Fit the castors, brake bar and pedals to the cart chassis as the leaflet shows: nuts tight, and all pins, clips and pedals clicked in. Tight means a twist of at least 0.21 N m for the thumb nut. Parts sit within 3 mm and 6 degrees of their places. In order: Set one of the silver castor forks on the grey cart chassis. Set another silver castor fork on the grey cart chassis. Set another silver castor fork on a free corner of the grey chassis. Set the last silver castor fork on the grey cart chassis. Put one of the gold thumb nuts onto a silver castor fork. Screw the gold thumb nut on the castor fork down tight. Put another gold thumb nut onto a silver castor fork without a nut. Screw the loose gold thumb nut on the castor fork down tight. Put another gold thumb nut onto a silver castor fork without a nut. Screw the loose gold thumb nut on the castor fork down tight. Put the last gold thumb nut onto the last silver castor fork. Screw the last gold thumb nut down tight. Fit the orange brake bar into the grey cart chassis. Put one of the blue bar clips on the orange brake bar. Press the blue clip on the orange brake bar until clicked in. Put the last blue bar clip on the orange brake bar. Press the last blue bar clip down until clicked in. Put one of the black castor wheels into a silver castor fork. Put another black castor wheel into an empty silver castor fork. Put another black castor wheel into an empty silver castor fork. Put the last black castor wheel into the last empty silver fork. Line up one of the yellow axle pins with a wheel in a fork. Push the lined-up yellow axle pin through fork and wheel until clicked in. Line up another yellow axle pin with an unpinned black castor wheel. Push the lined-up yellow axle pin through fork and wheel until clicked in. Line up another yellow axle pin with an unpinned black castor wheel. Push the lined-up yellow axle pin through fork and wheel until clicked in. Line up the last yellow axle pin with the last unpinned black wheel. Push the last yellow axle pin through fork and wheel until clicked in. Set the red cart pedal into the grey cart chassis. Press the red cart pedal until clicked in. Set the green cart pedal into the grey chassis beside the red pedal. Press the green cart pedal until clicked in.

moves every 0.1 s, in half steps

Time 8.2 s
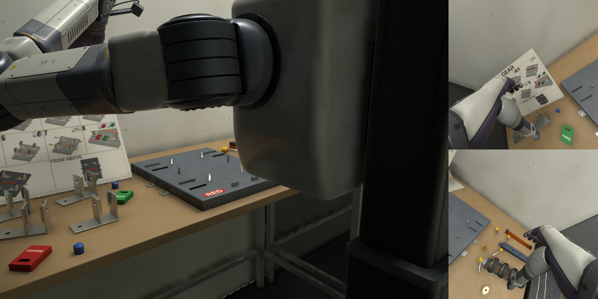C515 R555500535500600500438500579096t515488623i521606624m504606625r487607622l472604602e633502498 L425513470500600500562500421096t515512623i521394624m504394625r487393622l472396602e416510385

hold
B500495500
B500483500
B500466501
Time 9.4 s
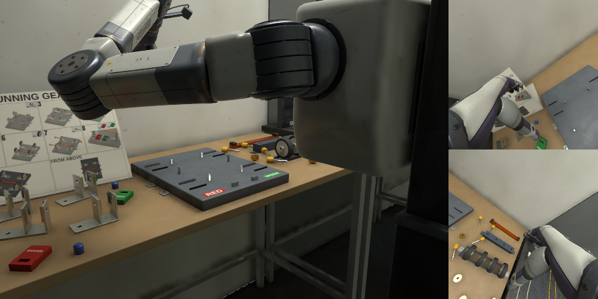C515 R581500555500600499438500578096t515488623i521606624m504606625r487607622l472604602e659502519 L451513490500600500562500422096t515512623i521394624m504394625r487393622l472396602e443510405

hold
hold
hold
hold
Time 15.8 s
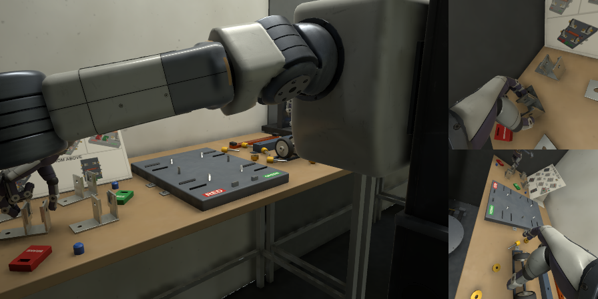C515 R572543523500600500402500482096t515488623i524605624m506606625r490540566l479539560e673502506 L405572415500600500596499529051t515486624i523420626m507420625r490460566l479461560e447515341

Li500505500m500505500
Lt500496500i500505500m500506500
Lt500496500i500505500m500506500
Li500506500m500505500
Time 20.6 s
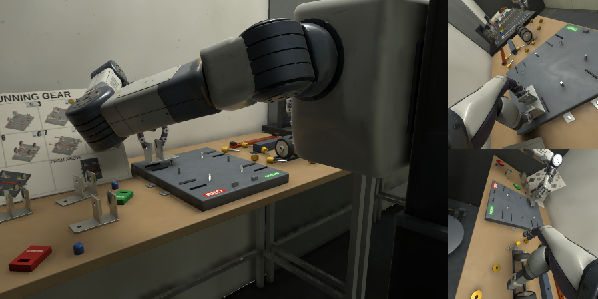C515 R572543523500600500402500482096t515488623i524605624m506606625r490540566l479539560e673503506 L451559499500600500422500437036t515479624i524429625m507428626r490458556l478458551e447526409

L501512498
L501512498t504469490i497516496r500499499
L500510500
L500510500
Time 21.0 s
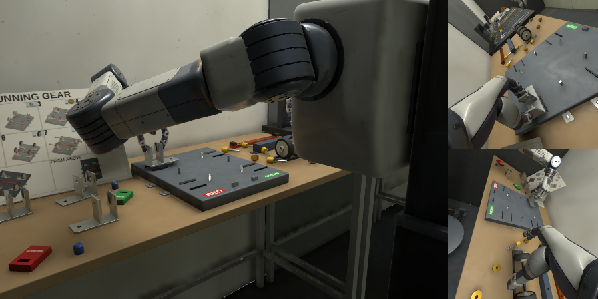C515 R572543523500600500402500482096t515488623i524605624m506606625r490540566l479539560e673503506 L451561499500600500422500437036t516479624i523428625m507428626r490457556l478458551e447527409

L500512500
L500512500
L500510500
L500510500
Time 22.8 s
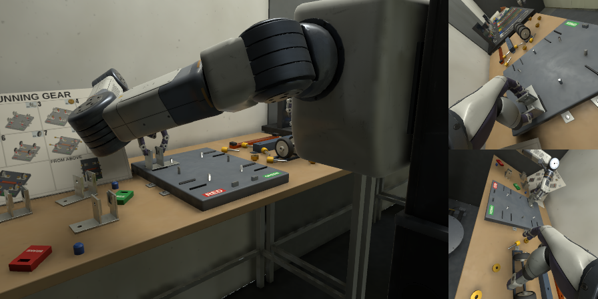C515 R572543523500600500402500482096t515488623i524605624m506606625r490540566l479539560e673503506 L451564499500600500422500437036t516479624i524428625m507428626r490457556l478458551e448528409

L498504499t500501500i499499500m500499500
Lt501502500i500497500m500497500
L500504500t501504500i500495500m501495500
L500504500t500510500i500489500m500490500r500501504l501502502
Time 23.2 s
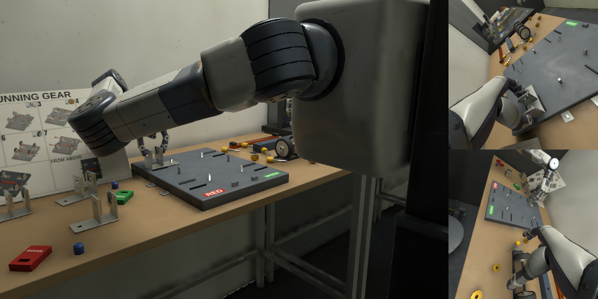C515 R572543523500600500402500482096t515488623i524605624m506606625r490540566l479539560e673503506 L451565499500600500422500437042t516482624i523425625m507425626r490457556l478458551e448528409

Lt500508500i500492500l501503503
Lt499505500m499495500r500502507l500502505
Ll500501504
Lt500499500r500500504
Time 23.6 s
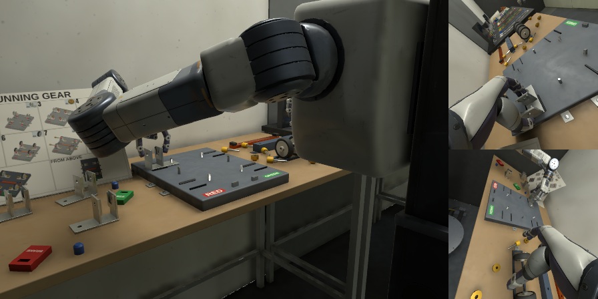C515 R572543523500600500402500482096t515488623i524605624m506606625r490540566l479539560e673503506 L451565499500600500422500437058t515490624i523417625m506417626r490459562l478461556e448529409

Lt500499500r500500502l501500502
Lr500500502l501500502
hold
Lr500500502l500500502
L500498500
L500482500
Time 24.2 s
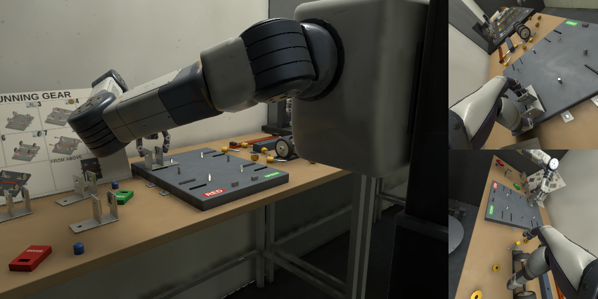C515 R572543523500600500402500482096t515488623i524605624m506606625r490540566l479539560e673503506 L451565499500600500422500437057t515489624i523417625m506417626r490459566l478461559e448529409

L499462497
L477450479500498500500
L448454452500494500500
L420470428500488500500i500501500
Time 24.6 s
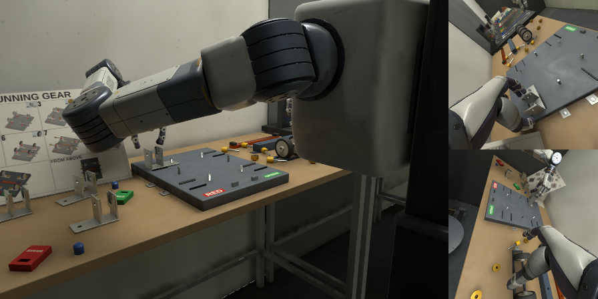C515 R572543524500600500402500482096t515488623i524605624m506606625r490540566l479539560e673503506 L447557495500600500423500436057t515489624i523417625m506417626r490459566l478461560e446525406

L406492416500486500500
L402512412500486500500
L404520413500486500500e484496432
L406526414500486500500e487494434
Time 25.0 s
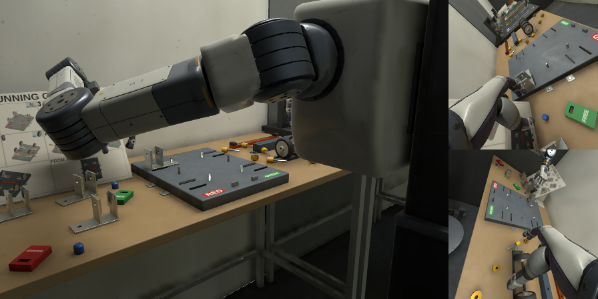C515 R572543523500600500402500482096t515488623i524605624m506606625r490540566l479539560e673503506 L428557478500600500430501429057t515489624i523418625m506417626r490459566l478461560e442525392

L408530417500488500500
L426528434500490500500
L451524456
L475514480499496502500
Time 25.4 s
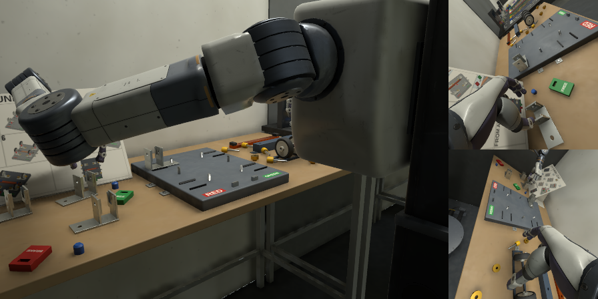C515 R572543523500600500402500482096t515488623i524605624m506606625r490540566l479539560e673503506 L413562465501600501435501424056t515489624i523418625m506417626r490459566l478461560e441525384

L487506491
L495502497
hold
hold
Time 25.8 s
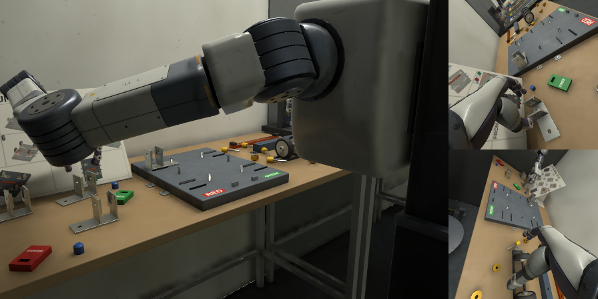C515 R572543523500600500402500482096t515488623i524605624m506606625r490540566l479539560e673503506 L412563464500600500436500424056t515489624i523418625m506417626r490459566l478461560e441525383

hold
L502512501
L503524499498500499500
L503536499
L500536500
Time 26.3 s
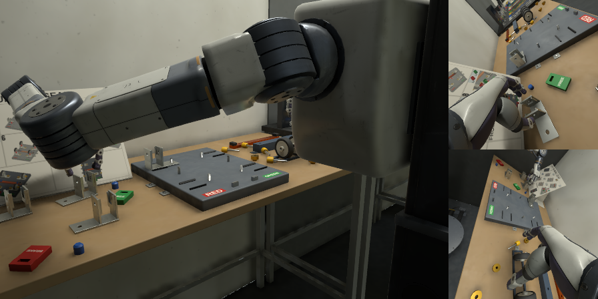C515 R572543523500600500402500482096t515488623i524605624m506606625r490540566l479539560e673503506 L412567464500600500436500424056t515489624i523418625m506417626r490459566l478461560e441526384

L500530500
L500518500
hold
L500504500
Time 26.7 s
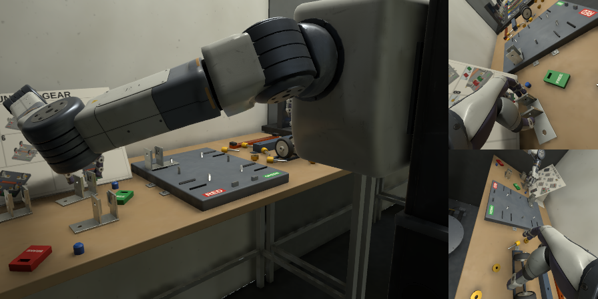C515 R572543523500600500402500482096t515488623i524605624m506606625r490540566l479539560e673503506 L412572464500600500436500423056t515489624i523418625m506417626r490459566l478461560e442528384

hold
hold
hold
Lt500495500i500505500m500505500
hold
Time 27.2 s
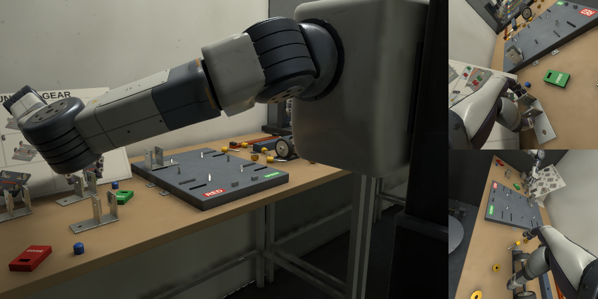C515 R572543523500600500402500482096t515488623i524605624m506606625r490540566l479539560e673503506 L412572464500600500436500424055t515488624i523419625m506418626r490459566l478461560e442528384

Lt500495500i500505500m500505500
Lt500496500i500505500m500506500
Lt500496500i500505500m500506500
Lt500496500i500505500m500506500
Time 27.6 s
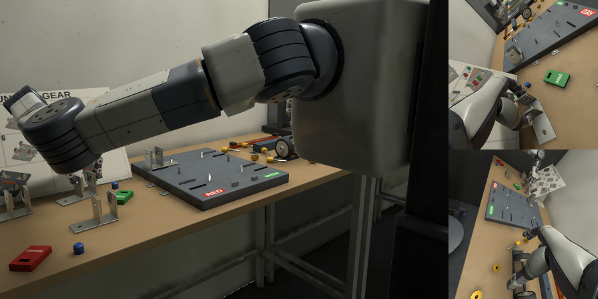C515 R572543523500600500402500482096t515488623i524605624m506606625r490540566l479539560e673503506 L412572464500600500436500424042t515482624i523426625m506426626r490459566l478461560e442528384

Lt500496500i500505500m500506500
Li500502500m500503499
Lt501483497i500507498m500507497r500500498l501499498
L500500500t502471492i499512497m499512495r500500497
L502496501t503468490i499514496m499514494l501499497
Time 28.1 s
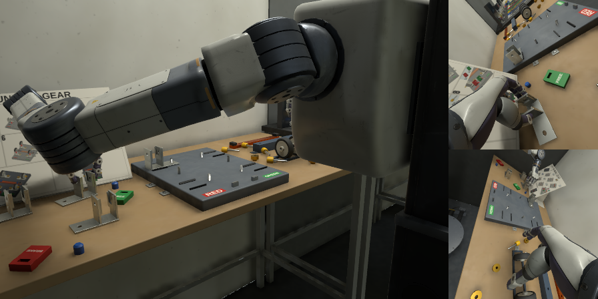C515 R572543523500600500402500482096t515488623i524605624m506606625r490540566l479539560e673503506 L412572464500600500436500424037t515480624i524428625m506428625r490459565l479460558e442528384

L502476501t503468490i498516496m499516494r500500497
L506450506r500500497l500500498
L522418518i498517496l500500498
L546396538500504500500m500516495r500500497l500500498e492464516
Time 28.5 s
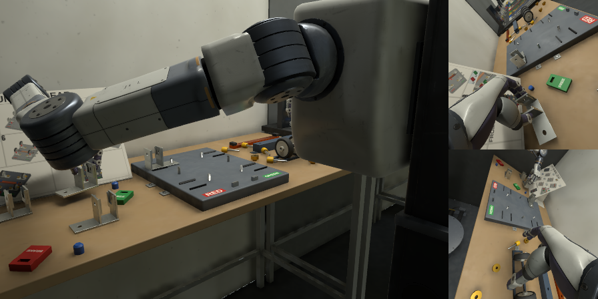C515 R572543523500600500402500482096t515488623i524605624m506606625r490540566l479539560e673503506 L413564465500600500436500423036t516480624i523428625m506429625r490459561l479460555e441525384

L572396561500506500500e494466533
L593414577500508500500t502469490r500499497l500499498e499474545
L607440589500508500500e506488557
L613454594500508500500e512494567
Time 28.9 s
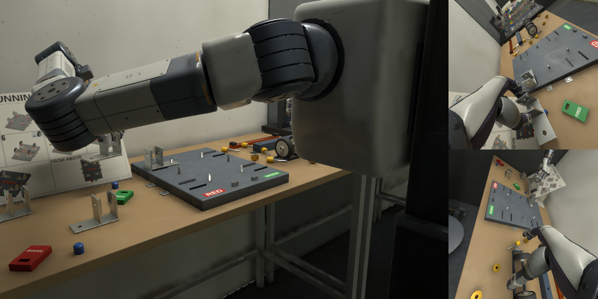C515 R572543523500600500402500482096t515488623i524605624m506606625r490540566l479539560e673503506 L430547479500600500432500427036t515480624i523429625m506429625r490459558l478459553e441520392

L616468598500508500500r500499498l500499498e518498577
L616478598500508500500e522496582
L616488598500508500500e528496583
L617496596501508498500e534496586
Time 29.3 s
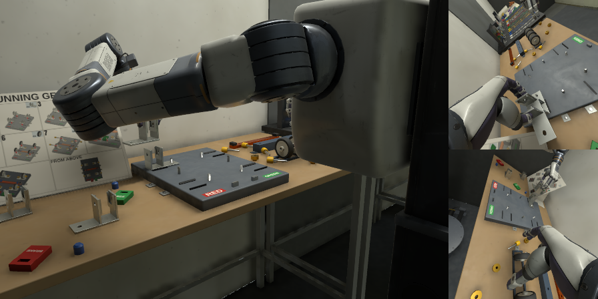C515 R572543523500600500402500482096t515488623i524605624m506606625r490540566l479539560e673503506 L452542498500600499428499430036t515480624i523429625m506429625r490458557l478458551e445519408

L617502596501508498500
L617510599503508499500
L617516599502508501500
L614524597502508501500
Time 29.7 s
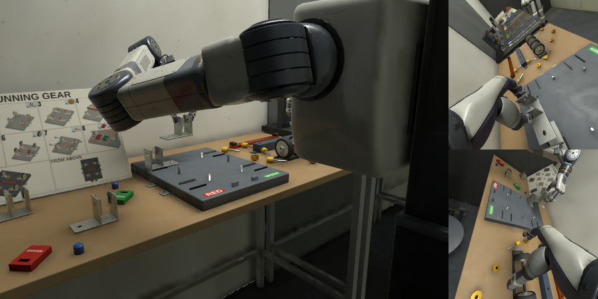C515 R572543523500600500402500482096t515488623i524605624m506606625r490540566l479539560e673503506 L475544516500600500424500435036t515480624i523429625m506429625r490458556l478458551e454519426

L611536593500508500500
L603548584500506500500
L573554559502504501500e556510552
L539554532502502501500e531514523
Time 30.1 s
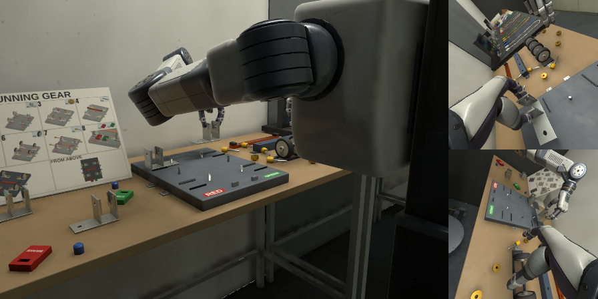C515 R572543524500600500402500482096t515488623i524605624m506606625r490540566l479539560e673503506 L495552533500600499421500438036t515480624i523429625m506429625r490458556l478458551e469520441

L510536510
L502518501
L500504500
hold
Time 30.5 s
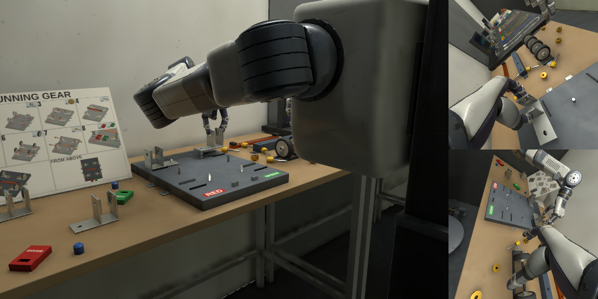C515 R572543523500600500402500482096t515488623i524605624m506606625r490540566l479539560e673503506 L496557534500600500421500438036t515480624i523429625m506429625r490458556l478458551e470522442

hold
hold
hold
L500500500500502500500
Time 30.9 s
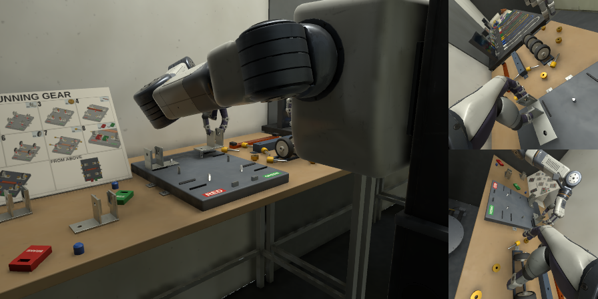C515 R572543523500600500402500482096t515488623i524605624m506606625r490540566l479539560e673503506 L497557534500600500421500438036t515480624i523429625m506429625r490458556l478458551e470522442

hold
L502500501
L502504501
L500508500
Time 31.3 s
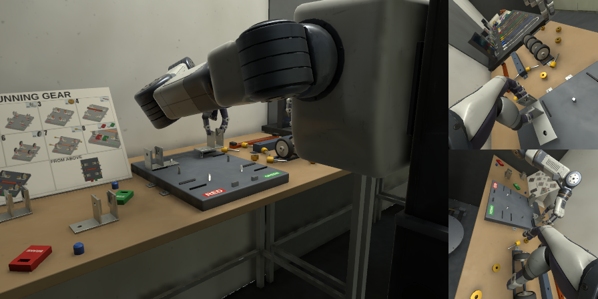C515 R572543523500600500402500482096t515488623i524605624m506606625r490540566l479539560e673503506 L497558534500600500421500439036t515480624i523429625m506429625r490458556l478458551e470522442

L500512500
L500512500
L500512500
L500512500
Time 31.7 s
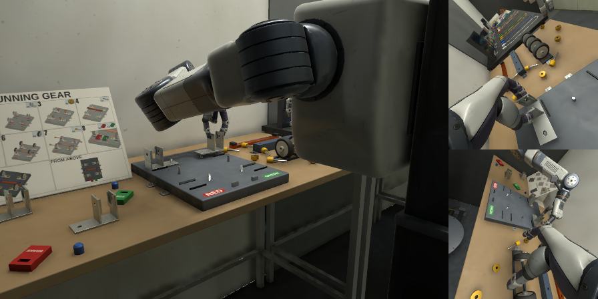C515 R572543523500600500402500482096t515488623i524605624m506606625r490540566l479539560e673503506 L497560534500600500421500439036t515480624i523429625m506429625r490458556l478458551e471523442

L500510500
L501510498
L500510500
L500512500
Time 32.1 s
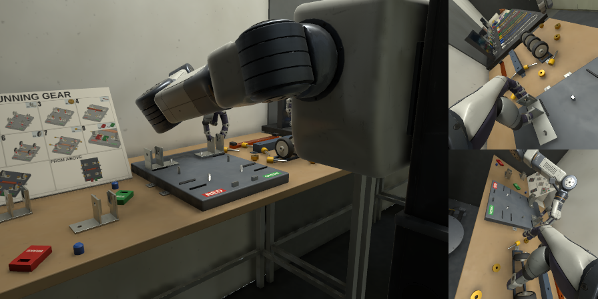C515 R572543523500600500402500482096t515488623i524605624m506606625r490540566l479539560e673503506 L497562534500600500421500439036t515480624i523429625m506429625r490458556l478458551e471525442

L500512500
L500510500
hold
hold
hold
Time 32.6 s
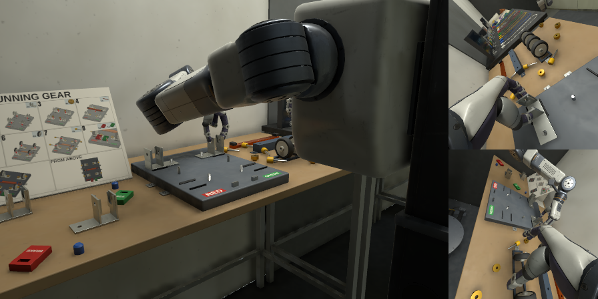C515 R572543523500600500402500482096t515488623i524605624m506606625r490540566l479539560e673503506 L497563534500600500421500439036t515480624i523429625m506429625r490458556l478458551e471525442

L500500500
hold
hold
hold
L500500500
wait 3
Lt503470491i499515496m499515495r500499499
L500502500t501485497i499507498m500507498
L500504500t500501500i500499500m501500500r500501500
Lt500502500i500498500m500498500r500501501
L498504499t500504500i500496500m500496500
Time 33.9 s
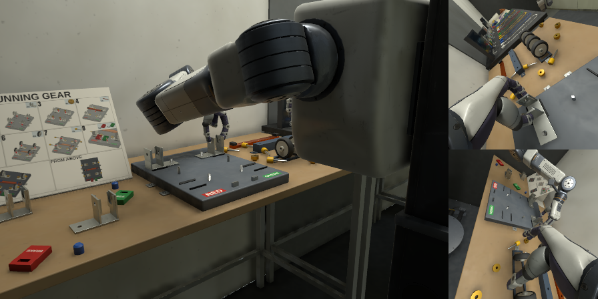C515 R572543523500600500402500482096t515488623i524605624m506606625r490540566l479539560e673503506 L497563534500600500421500439040t515482624i523427625m507428626r490458556l478458551e471525442

L498504499t500508500i500490500m499490500r500501502l500501502
Lr500501504l500501503
Lt500504500i500495500m500494500l501503504
Lt500500499m500499500r500501506l501501505
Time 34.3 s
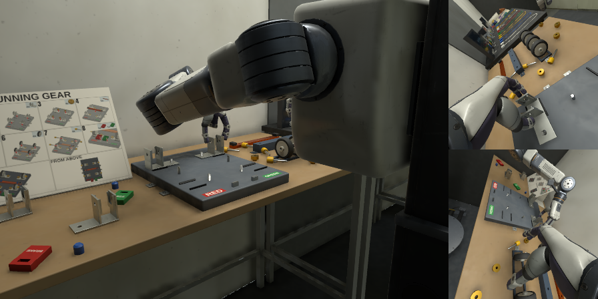C515 R572543523500600500402500482096t515488623i524605624m506606625r490540566l479539560e673503506 L497564534500600500421500439056t515489624i523418625m506418626r490459560l478460554e471525442

Lt500499500l500500503
Lt500499500r500500504l500500503
Lr500500502
Lr500500502
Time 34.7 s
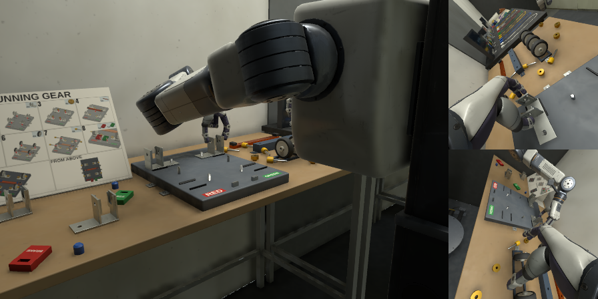C515 R572543523500600500402500482096t515488623i524605624m506606625r490540566l479539560e673503506 L497564534500600500421500439055t515488624i523419625m506418626r490460565l478461558e471525442

L500486500l501500501
L498466499
L480448487500486500500
L449446468500464500500l500500501
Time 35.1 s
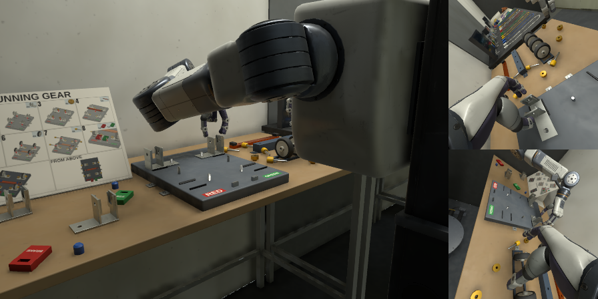C515 R572543524500600500402500482096t515488623i524605624m506606625r490540566l479539560e673503506 L495557533500600500424500435055t515488624i523419625m506418626r490460566l479461559e470523441

L422450452500444500500
L410458443501434498500
L412464444501434498500
L418472450500438500500e445490425
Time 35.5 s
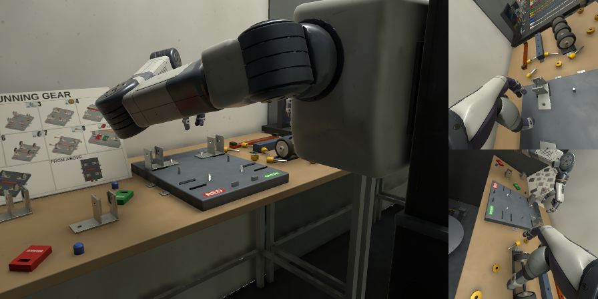C515 R572543523500600500402500482096t515488623i524605624m506606625r490540566l479539560e673503506 L477549522500600501458501409055t515488624i523419625m506418626r490460566l479461560e455523425

L437482462498450499500e460486443
L456494472498466499500e474490459
L476500485500482500500e489500478
hold
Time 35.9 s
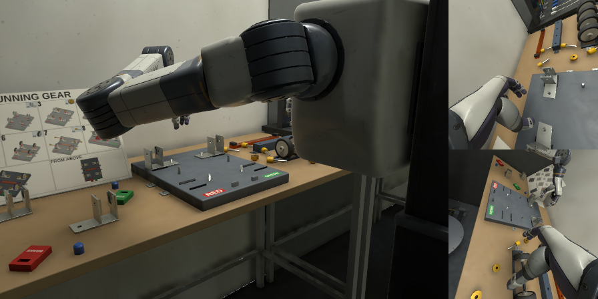C515 R572543523500600500402500482096t515488623i524605624m506606625r490540566l479539560e673503506 L470548517500600501478501402055t515488624i523419625m506418626r490460566l479461560e449522417

L496500498500498500500
L500500500
hold
B500499502
B500492513
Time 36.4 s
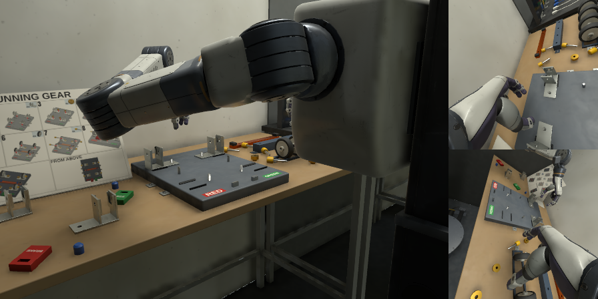C515 R572543523500600500402500482096t515488623i524605624m506606625r490540566l479539560e673503506 L469548517500600501479501402055t515488624i523419625m506418626r490460566l479461560e449522416

B500480530
B499469544
B498467548
B498472540
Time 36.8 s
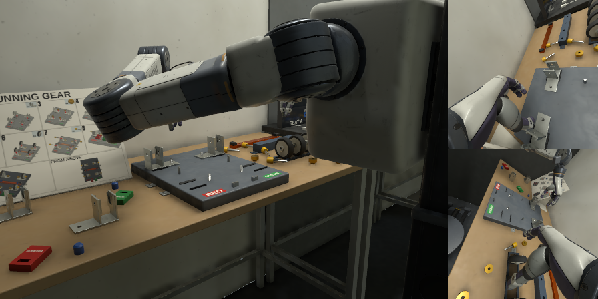C515 R567543529500600500404500471096t515488623i524605624m506606625r490540566l479539560e669503522 L466548511500600501490501401055t515488624i523419625m506418626r490460566l479461560e457522409

B499485523
hold
hold
hold
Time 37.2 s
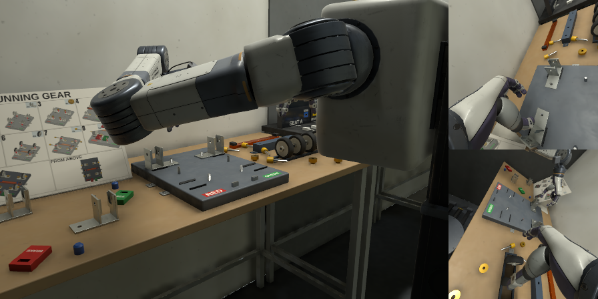C515 R565543530500600500405500468096t515488623i524605624m506606625r490540566l479539560e667503528 L464548509500600501494501400055t515488624i523419625m506418626r490460566l479461560e460522406

hold
hold
hold
hold
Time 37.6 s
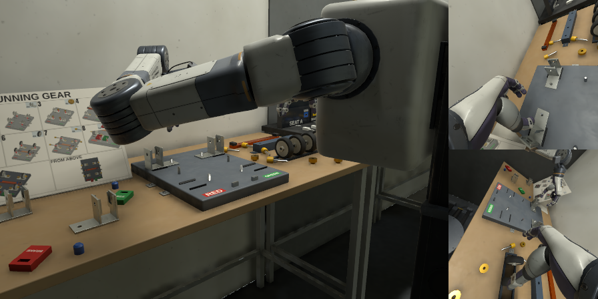C515 R565543530500600500405500468096t515488623i524605624m506606625r490540566l479539560e667503528 L464548509500600500493500400055t515488624i523419625m506418626r490460566l479461560e459522406

Rt500502501i500497501m500498500 L488496489500490500500t500501500i500499500m500499500
Rt500512501i500485501m500488500 L474494477500478500500
Rt500511501 L451498456500458500500
Rt500513501i500489500m500488500 L433504439500444500500
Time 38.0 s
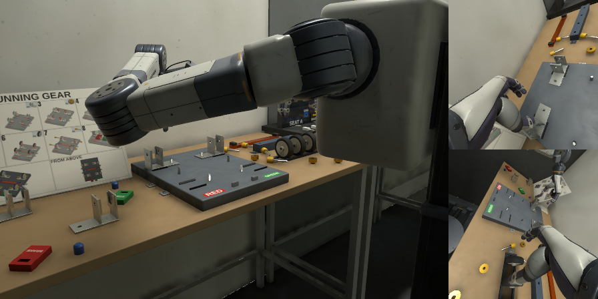C515 R565543530500600500405500468082t515497624i524592626m506597625r490540566l479539560e667503528 L460547505500600501507501400056t515489624i523418625m506418626r490460566l479461560e458522402

Rt500512500i500490500m500488500 L419510427500432500500
Rt500512500i500489500m500488500 L415512425500430500500
Rt500511500i500489500m500488500 L415514425500428500500
Rt500506500i500499500 L415514425498428499500
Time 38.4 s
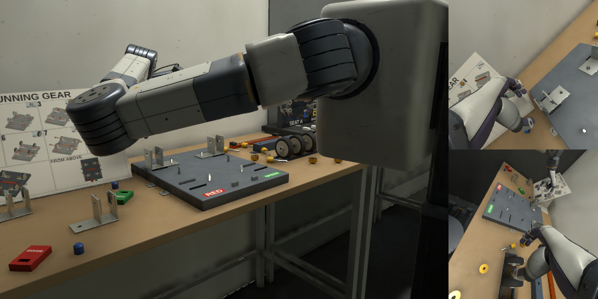C515 R565543530500600500405500468056t515511625i524580626m506583625r490540566l479539560e667503528 L443549491500600501551501414056t515489624i523418625m506418626r490460566l479461560e456523389

Rt500514499i499494499m500493499r500500499l500501499 L413516424498426499500e496496457
Rt500502500i500496500m501496500r500501500l500501500 L412516424500426500500e496494464
Rt500503500m501497500 L412518424499426502500
Rt501516497i500491499m500490498r500500499l500500499 L414520423497426501500
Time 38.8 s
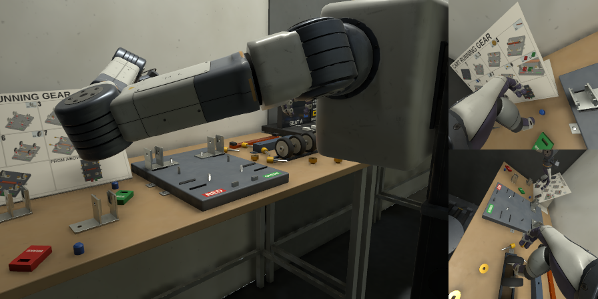C515 R565543530500600500405500468043t515518624i524576626m507576625r490541566l479539560e667502528 L426552476500600501586500449056t515489624i523418625m506418626r490460566l479461560e455523381

Rt500501500i500499500m500499500r500499500l500499500 L415520425498428499500
Ri500501500 L415520425500428500500
Rr500500501 L415518425500428500500
Ri500502500 L413518424499428502500e498494508
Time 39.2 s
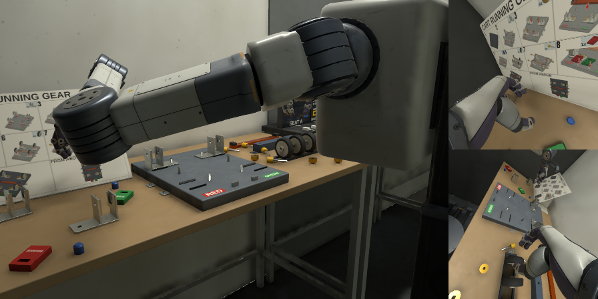C515 R565543530500600500405500468039t515520624i524574625m506575625r490540566l478539560e667502528 L409556461500600501600500496056t515489624i523418625m506418626r490460566l479461560e455524380

L415520425497428501500
Rt500499500 L415522425497428501500
L417522426500428500500
L419522430500432500500
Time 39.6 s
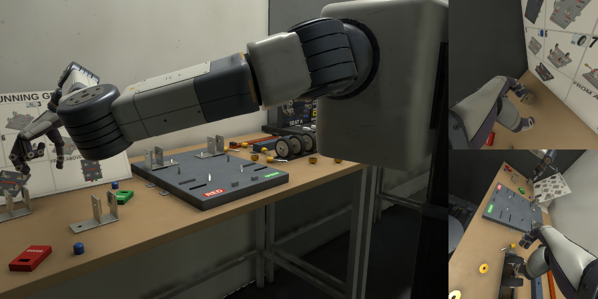C515 R565543530500600500405500468041t515519624i524575625m506575625r490540566l478539560e667503528 L393560446500600500590500544056t515489624i523418625m506418626r490460566l479461560e455523384

L435520443500446500500
L456516463499462502500
L476508481499480502500
L490504493
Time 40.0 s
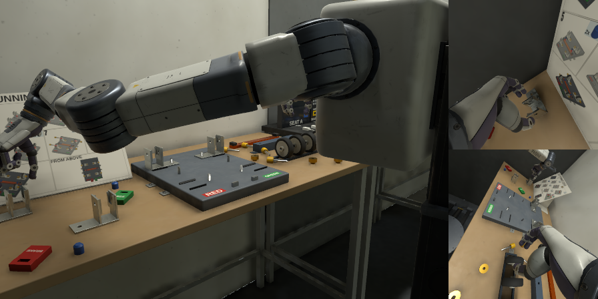C515 R565543530500600500405500468042t515518624i524575625m506575625r490540566l478539560e667503528 L383563438500600500574500568056t515489624i523418625m506418626r490460566l479461560e456521391

L496500498500498500500
hold
hold
hold
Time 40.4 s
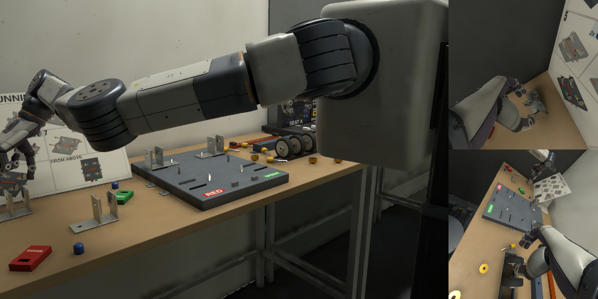C515 R565543530500600500405500468042t515518624i524575625m506575625r490540566l478539560e667503528 L382563437500600500573500569056t515489624i523418625m506418626r490460566l479461560e456521392

L500512500
L501524498499500502500
L501536498
L500536500
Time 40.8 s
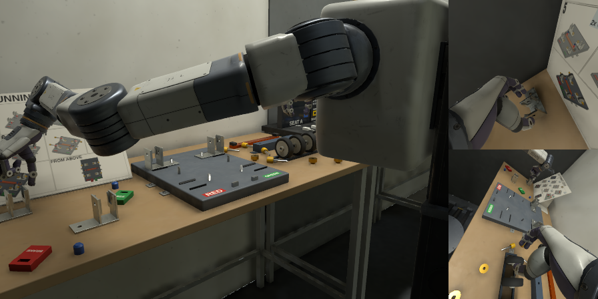C515 R565543530500600500405500468042t515518624i524575625m506575625r490540566l478539560e667503528 L382568437500600500573500569056t515489624i523418625m506418626r490460566l479461560e456523392

L500530500
L500518500
L500508500
hold
